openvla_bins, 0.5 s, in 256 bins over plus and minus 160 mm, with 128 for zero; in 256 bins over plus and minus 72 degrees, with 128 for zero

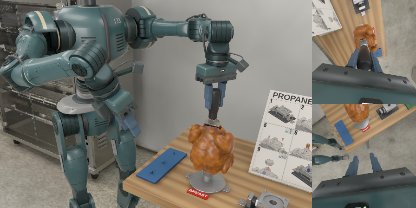R -62 57 750, 36 71 60, 62 30 -73, 34. L 172 -2 913, 0 92 38, -90 17 -41, 32. Base. Camera 1468, 1 -93 -38

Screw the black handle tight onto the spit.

128 128 128 128 128 128 79 128 128 128 129 223 167 0 128 128 128
